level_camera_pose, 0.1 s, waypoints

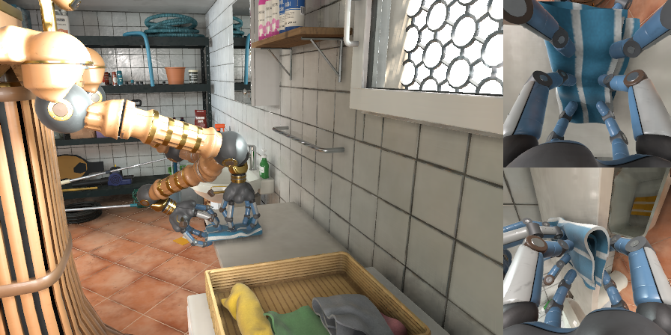R -163 592 1303, 77 60 21, -60 57 57, 75, tips 0 -47 179, 48 0 179, 0 47 179, -46 0 179. L -54 578 1328, 0 100 0, -88 0 47, 64, tips 0 42 179, 42 0 179, 0 -42 178, -42 0 179. Base. Camera 611, 0 25 97, 100 1 0
R459648576577560521440557557075t500500500i500500500m500500500r500500500 L486644582500600500412500547064t500500500i500500500m500500500r500500500 B500500500

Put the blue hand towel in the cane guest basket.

R459648576577561521440556558071t500501500i499500500m500497500r502500500 L486645582500600500412500547065t500501500i502501501m501500500r499501501
